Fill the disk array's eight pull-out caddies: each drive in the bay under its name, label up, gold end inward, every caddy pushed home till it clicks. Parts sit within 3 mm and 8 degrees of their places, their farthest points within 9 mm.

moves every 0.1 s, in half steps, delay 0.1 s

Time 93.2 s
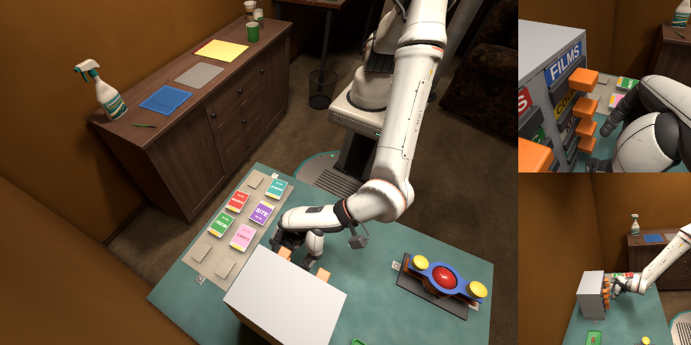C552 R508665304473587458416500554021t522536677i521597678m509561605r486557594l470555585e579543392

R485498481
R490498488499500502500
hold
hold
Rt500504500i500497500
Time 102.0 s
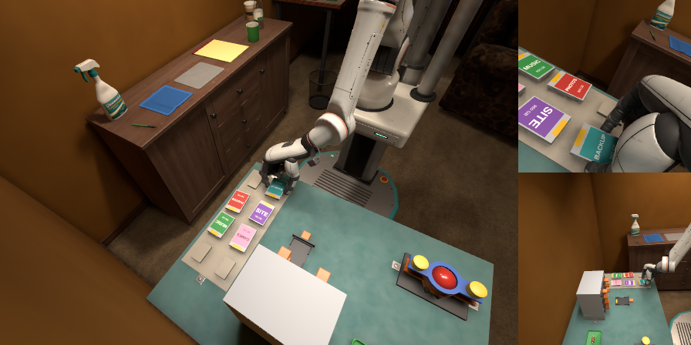C552 R505675373488597477411500546028t521532677i521601678m509561598r486557588l470557579e575526420

R510470467m500500496r500501496l500501497
R517482437500502500500
R525496412500504500500m500501496r500501496l500501497
R530502399500504500500
R530504394500504500500
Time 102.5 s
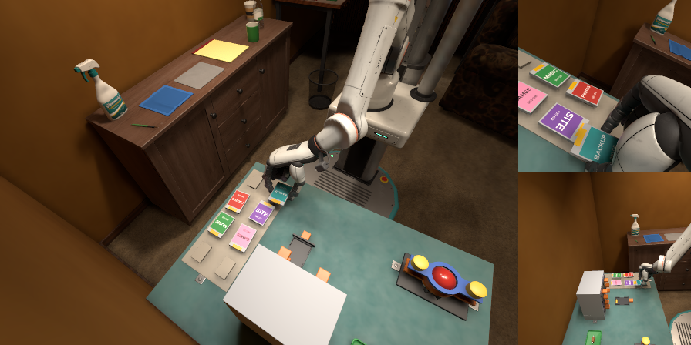C552 R509670357487597477412500548029t521531677i521601678m509562591r486558582l469559574e578528414

R529502396500504500500t501520496m500502498r499502498l500500499
R529502396498504499500
R528502398498504499500
R526502406
R521500430498502499500
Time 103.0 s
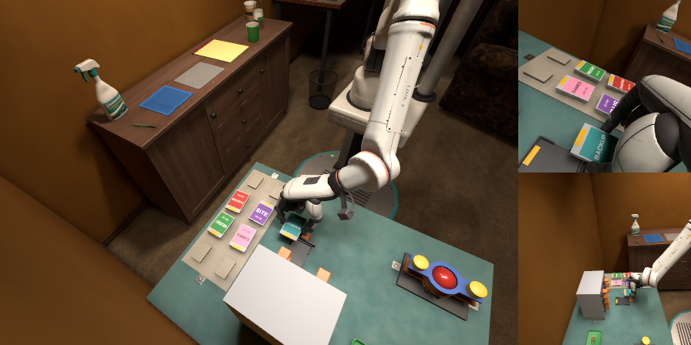C552 R516671331486597479414499552030t521531677i521601678m509564589r485560580l469559572e579536400

R512498457
R505498480
hold
hold
hold
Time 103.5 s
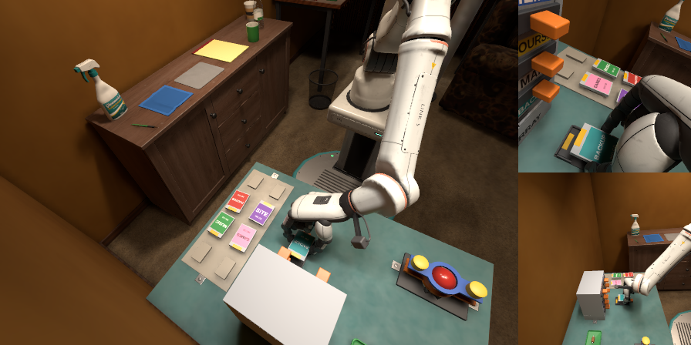C552 R519671320486597479415499553030t521531677i521601678m509564589r485560580l469559572e580541394

R491506496496500498500
R486516488496500500500
R486524488
R491524491497500501500
R495518496
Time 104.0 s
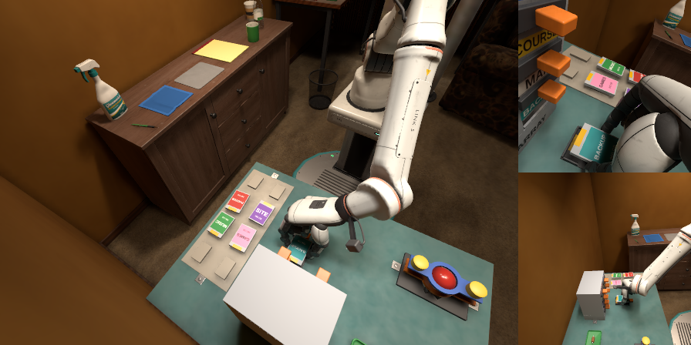C552 R517675317486596477415500552030t521531677i521601678m509564589r485560580l469559572e579543392

R498510499t500515497i502485497r500501500
R499506502t500505499i501495499
Rt500499500i500501500r500499500
Rt500499500i500501500r500499500
Rt500498500i500502500
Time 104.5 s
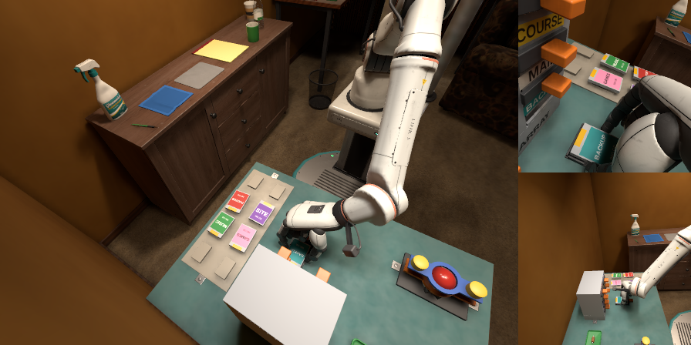C552 R516678317486596476415501553032t521530677i521602678m509564589r486560580l469559572e578545390

Rt500498500i500502500
Rt500495500i500505500m500499503r500500502l500499502
Rt500494500i500506500m500499508r500497504
Rm500499508r500498508l501498507
Ri501504500m500500509l501499505
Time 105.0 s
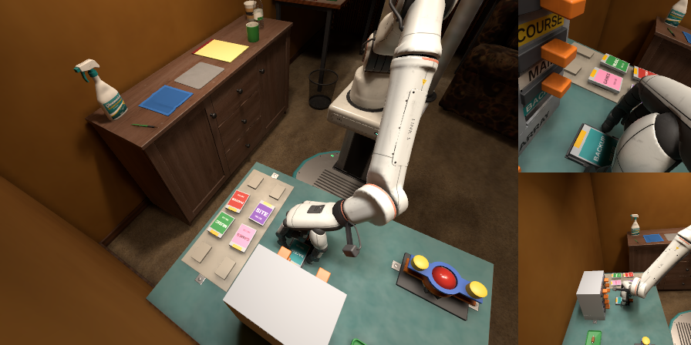C552 R516678317486596476415501553040t521524677i521608678m509563595r486557584l469558575e578545390

R501496503t501501500i501502500m500500508r500500504l502497505
R501484503m500499507r500500503l501498504
R500470504t500504500i500497500m500499505r500500506l501499505
R506466514495500502500t500509500i500491500
R514474527491500505500t500512500i500488500
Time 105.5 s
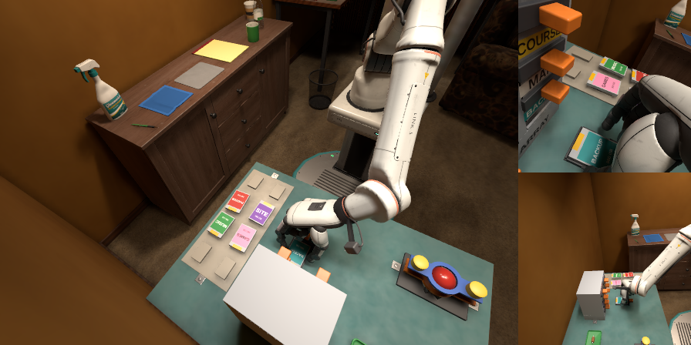C552 R516674317486596476415501552038t522526677i522609678m509562605r486557592l470555583e579544392

R526486542487500509500t500501500i500497500
R532498553481502511500t500505499i500495499m500500499r500500499
R533504559480502513500t499501500i499497500m499500500r500499500
R532506553481500511500t500503499i500496499r500500499
R523504538487500509500t501509498i501490498m500500497r500501497l500501497
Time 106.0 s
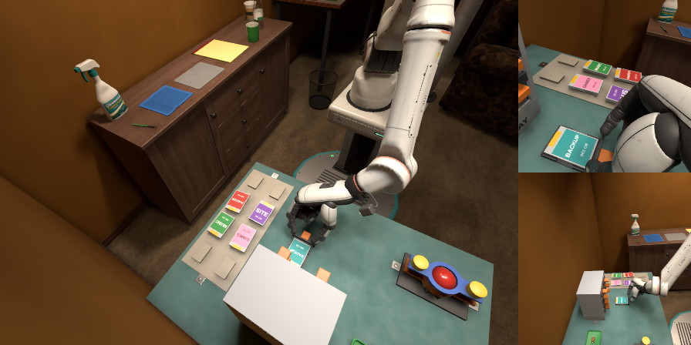C552 R524672329476588460415501552024t521535676i522599678m508562605r486557593l470555584e585534401

R513502524491502505500t500501500i500498500m500500501r500500501l500500501
R505500512t500501500i500499500m500500501r500500501l500500501
R502498505500500500500t500506499i500494499m500500498r500500498l501500499
Rt500499500i499500500m500501501r500500501l501500500
Rt500505499i500495499m500500499r500500499l501500499
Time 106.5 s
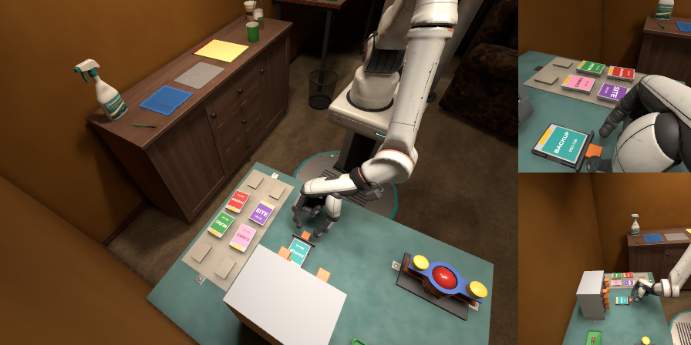C552 R526672332474586457415501553014t522541675i522592677m509561603r486557592l470556583e586533402

R499502502t499495502i499504502m500500503r500500502l500500502
R495510497i499503501l500500501
R492520494502502501500
R493526492m500501501
R496524494
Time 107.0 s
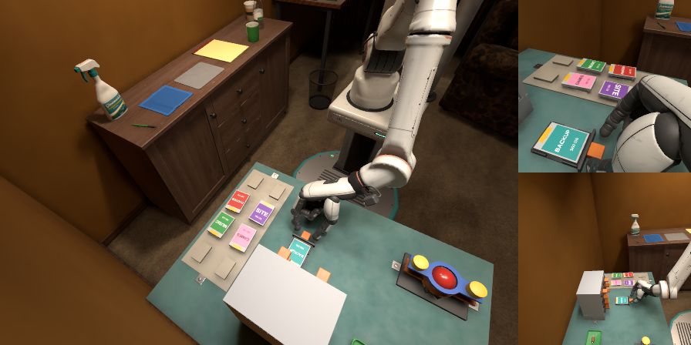C552 R525676331473587458416500554021t521537677i521597678m509561605r486557594l470556584e585536398

R498514499
Ri500499500
Rt499506500i500494500
R499500502t499506500
Ri500494500
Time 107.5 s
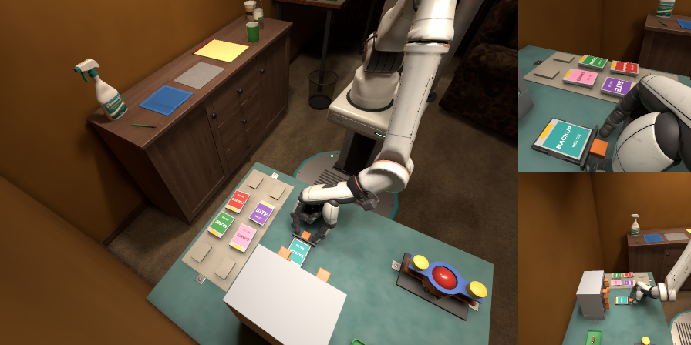C552 R524678330473587458415500553018t522539677i521594678m509562606r486557594l470555584e585537397

Rt499506500i500494500
Rt499506500i500494500
Ri501494500
hold
Rt500511497i502490497m500500498r500500499l500500499
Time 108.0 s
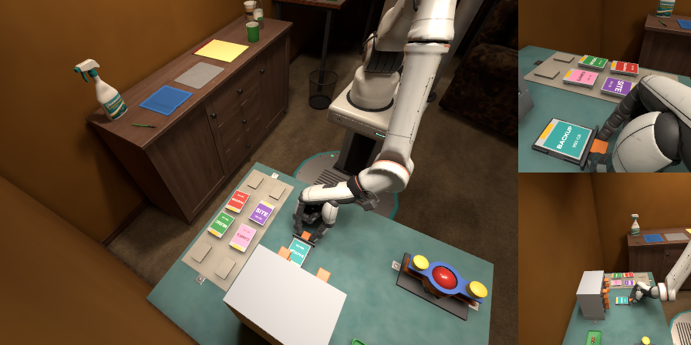C552 R524678330473587458416500553009t523544678i522587679m509562606r486557594l470555584e585537397

Rt501520493i503482493m500499495r500500496l501500496
Rt501527490i504475490
R498492504499500502500m500500495r500500496l501501496
R498476504496498505500t501523493i503479493m500500495r500500496l501501496
R493462501491492505500t501515496i502486496r500500496
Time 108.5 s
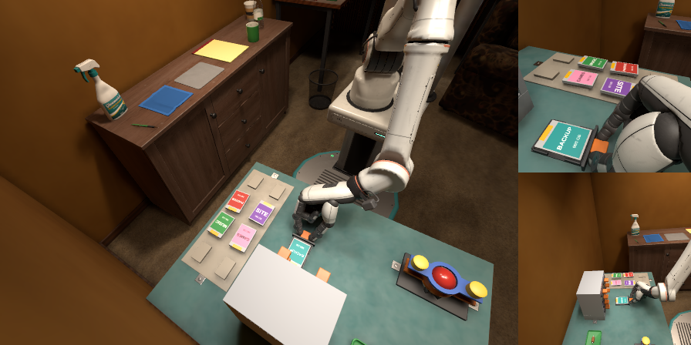C552 R524676330472586456415500553006t522546677i523585678m509562599r486557588l470556579e585536398

R482456500491484505500t501512497i501489497m500500496r500501496l500501497
R472460497491476505500t501514496i502486496m500500496r500501496l500501497
R468464493491470505500t502517495i503483494m500500496r500501496l500501497
R471470486494474504500t502520494i503481493m500500496r499501496l500501497
R478474480497484501500t502522493i503479492m500501496
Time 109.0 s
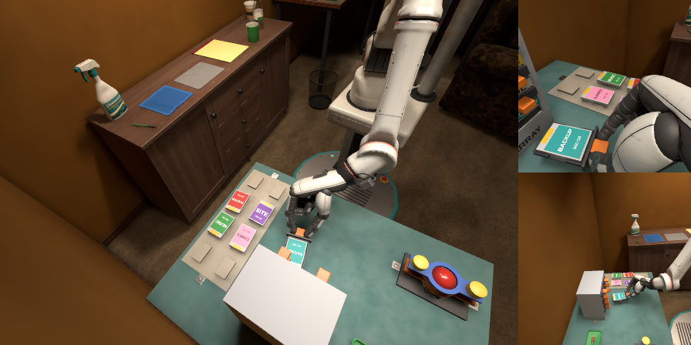C552 R518666327480581445406500534006t522546677i523585678m509562593r486558582l470558574e582530408

R486482482497494501500t503525492i504477492r499502498l500501498
Rt503526491i504476491m500501497l500501499
R500496500m500501498r500502499
Rr500502499
hold
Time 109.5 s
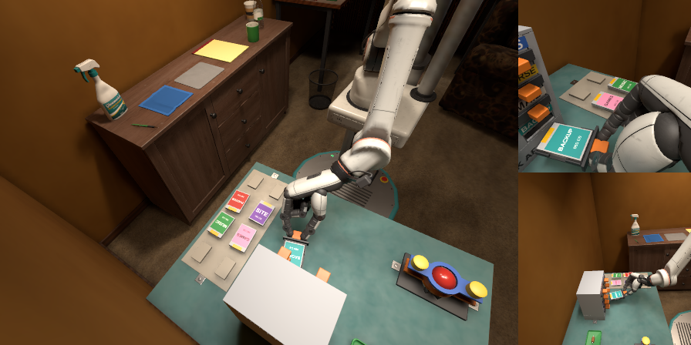C552 R516664325481581444405500531007t522547677i522585678m509564589r486560580l469559573e581530409

R495496496
R488496483
R485496477500502500500
R488498483500510500500
R494496490499516502500
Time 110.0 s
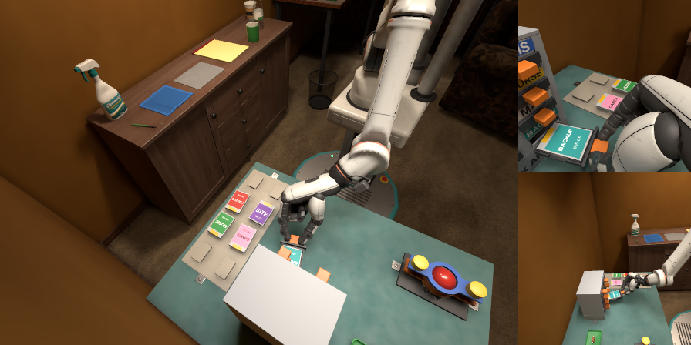C552 R513664321480581445406500534007t522547677i522585678m509564589r486561580l469559572e580532406

R497498492499520502500
R500498487500520500500
R503498475498520499500
R502498465500518500500
R496498454500516500500
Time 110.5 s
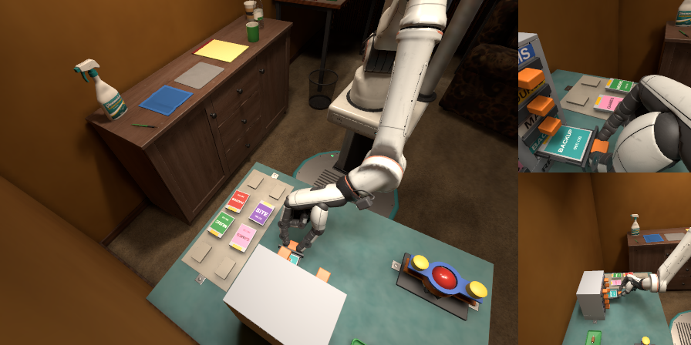C552 R513664316471581449413500549007t522547676i522585678m509564589r486561580l469559572e582535401

R485498444500512500500
R471500441
R469498449
R476496463497500501500
R483496476
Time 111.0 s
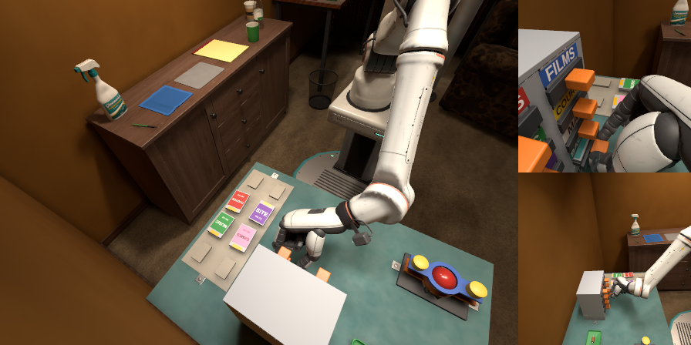C552 R507665301467581452417499556007t522547676i522586678m509564589r486561580l469559572e579545390

R485498481
R488496483
R487496480t505525492
R486496480t503525492
hold
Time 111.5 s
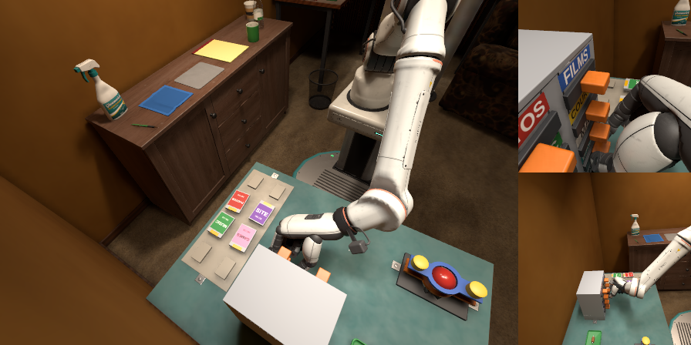C552 R505665299467582452417499556006t520547676i522586678m509564589r486561580l469559572e578547389

R489496486
R495496496
R500498500t502513496i502487496
Rt499500500i500499500
Rt500499500i500501500
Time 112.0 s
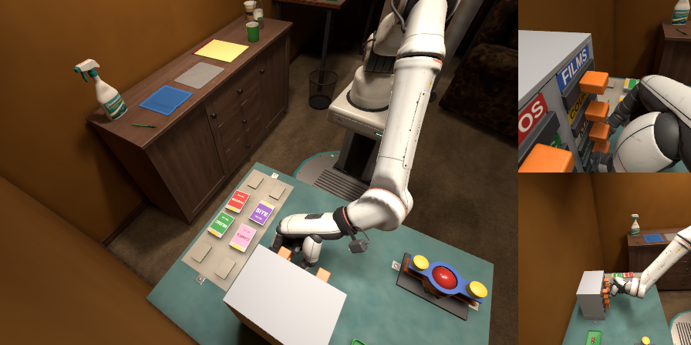C552 R505665299467581452417500556007t520547676i522587678m509564589r486561580l469559572e579546389

Rt500498500i500501500
R496498498t500498500i500502500
Rt500497500i500503500
Rt501493500i500507500m500499506r500497504l501498503
Rt502493500i500508500r500496505l501496505
Rt502493500i499509500m499498511r500498509l501497508
